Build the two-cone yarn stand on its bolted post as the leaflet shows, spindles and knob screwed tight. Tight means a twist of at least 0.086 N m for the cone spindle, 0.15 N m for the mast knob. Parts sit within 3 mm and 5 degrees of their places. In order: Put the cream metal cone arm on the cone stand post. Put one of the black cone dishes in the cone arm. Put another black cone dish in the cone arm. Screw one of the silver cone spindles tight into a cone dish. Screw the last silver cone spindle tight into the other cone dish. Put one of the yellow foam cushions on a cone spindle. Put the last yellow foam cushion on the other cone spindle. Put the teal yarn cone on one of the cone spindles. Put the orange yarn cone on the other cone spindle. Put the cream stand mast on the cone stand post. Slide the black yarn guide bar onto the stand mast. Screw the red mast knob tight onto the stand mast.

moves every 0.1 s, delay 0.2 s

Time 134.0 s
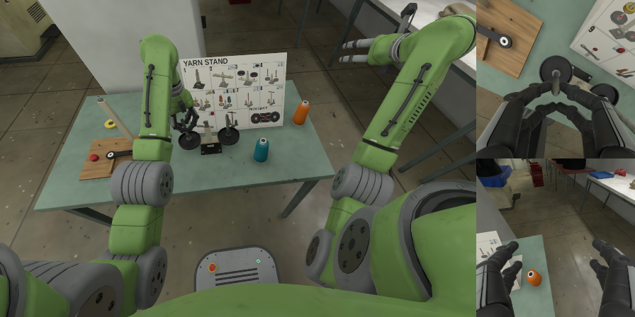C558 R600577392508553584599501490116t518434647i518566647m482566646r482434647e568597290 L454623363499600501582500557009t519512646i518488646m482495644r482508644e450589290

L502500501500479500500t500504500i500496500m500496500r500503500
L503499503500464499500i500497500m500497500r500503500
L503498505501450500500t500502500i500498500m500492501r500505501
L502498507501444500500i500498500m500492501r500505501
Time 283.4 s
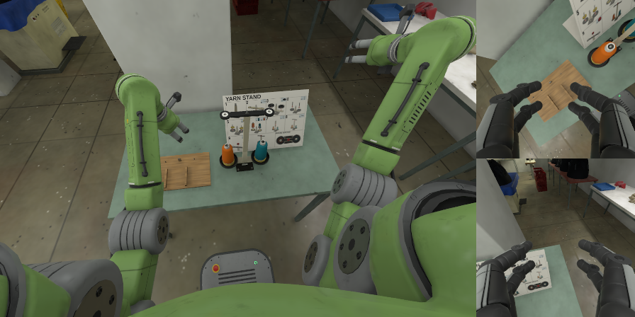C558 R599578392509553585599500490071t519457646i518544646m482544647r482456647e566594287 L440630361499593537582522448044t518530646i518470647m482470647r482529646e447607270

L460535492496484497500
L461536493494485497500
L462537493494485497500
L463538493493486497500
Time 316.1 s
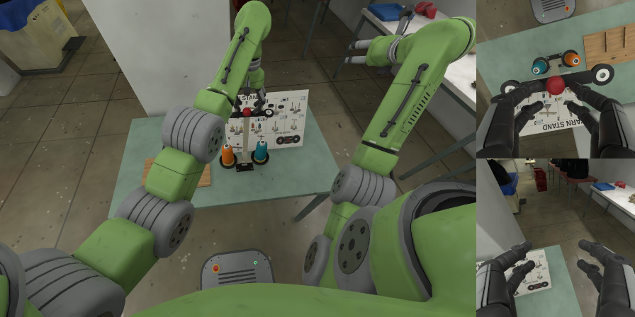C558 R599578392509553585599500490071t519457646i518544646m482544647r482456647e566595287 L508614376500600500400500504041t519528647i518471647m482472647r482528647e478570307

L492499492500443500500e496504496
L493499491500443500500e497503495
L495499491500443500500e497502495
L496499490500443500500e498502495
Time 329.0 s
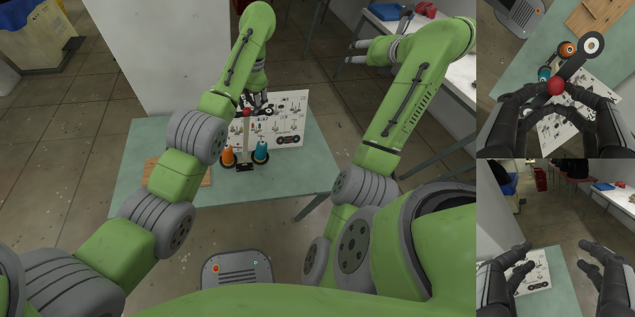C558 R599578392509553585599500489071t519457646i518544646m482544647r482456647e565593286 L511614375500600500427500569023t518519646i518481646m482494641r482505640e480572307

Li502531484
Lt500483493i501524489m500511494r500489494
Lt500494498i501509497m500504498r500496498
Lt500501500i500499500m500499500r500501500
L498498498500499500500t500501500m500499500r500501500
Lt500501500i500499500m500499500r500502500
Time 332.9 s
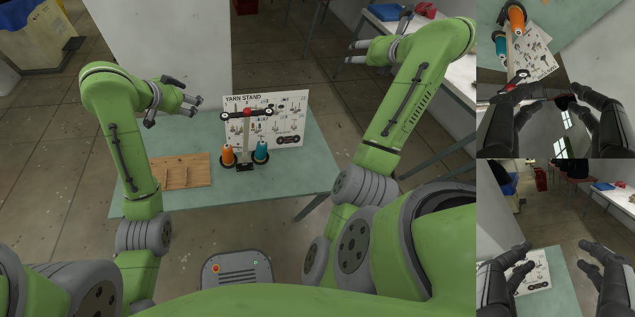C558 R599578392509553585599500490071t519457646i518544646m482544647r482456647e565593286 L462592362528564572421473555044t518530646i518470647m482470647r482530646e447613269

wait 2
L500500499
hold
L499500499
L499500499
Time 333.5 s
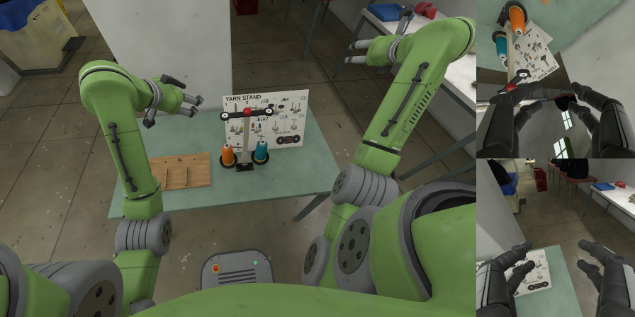C558 R599578392509553585599500490071t519457646i518544646m482544647r482456647e565593286 L463592362528564572421473555044t518530646i518470647m482470647r482530646e447612270

hold
hold
hold
hold
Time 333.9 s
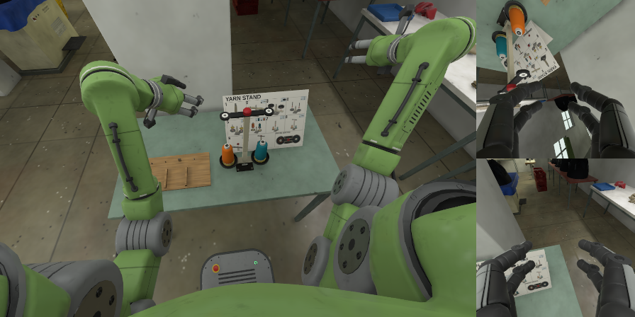C558 R599578392509553585599500489071t519457646i518544646m482544647r482456647e565593286 L463592363528564572421473555044t518530646i518470647m482470647r482530646e447613270

hold
hold
hold
hold
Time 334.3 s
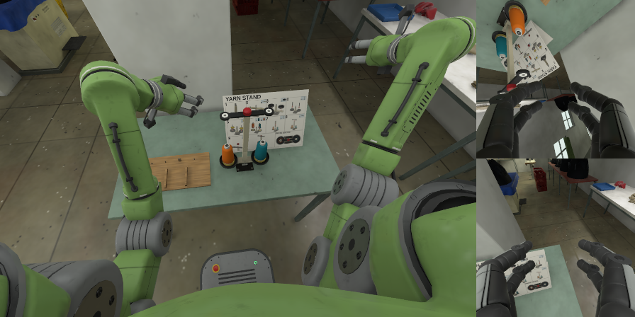C558 R599578392509553585599500489071t519457646i518544646m482544647r482456647e565593286 L463592363528564572421473555044t518530646i518470647m482470647r482530646e447613270

done
